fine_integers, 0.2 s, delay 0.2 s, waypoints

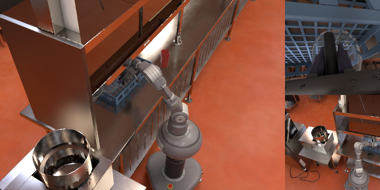R 346 -447 48, 53 -29 -79, 49 87 0, 24. Camera 633 1176 1563, -19 -67 -71, -97 26 2
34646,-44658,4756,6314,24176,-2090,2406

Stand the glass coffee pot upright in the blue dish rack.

34668,-44667,4012,6303,24120,-2103,32
